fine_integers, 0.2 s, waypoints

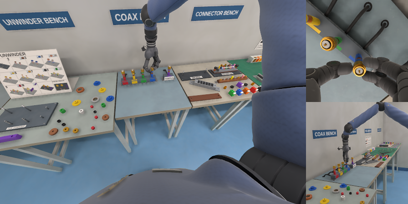R 834 -135 106, -1 0 -100, 61 -79 0, 17, tips 0 -20 159, 15 20 160, -15 21 161. Base. Camera 132 -17 561, 63 -12 -77, -18 -98 0
83389,-13487,10595,-29760,-10061,92,1731,0,-1952,15925,1517,1997,16042,-1517,2061,16071,0,0,0

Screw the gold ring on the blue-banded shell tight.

83408,-13580,10526,-30771,-6221,106,157,0,-1752,15625,1517,1596,15842,-1517,1561,15871,-7,8,1
